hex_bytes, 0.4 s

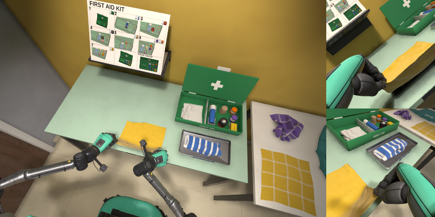R 16 909 225, -17 90 39, 97 9 22, 0, tips 20 45 124, 16 54 126, 5 41 122, -13 47 122, -28 49 109. L -224 908 282, 24 92 31, -43 38 -82, 0, tips 13 -43 124, 19 -52 126, 3 -48 125, -13 -47 122, -27 -49 109. Base. Camera 1019, 5 87 48, 100 -5 0

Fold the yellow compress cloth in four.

73A78D7C37478586EFFFF80080080080080080080080080080080080080080080083E8E67B47E88217EFFFF800800800800800800800800800800800800800800800800800800
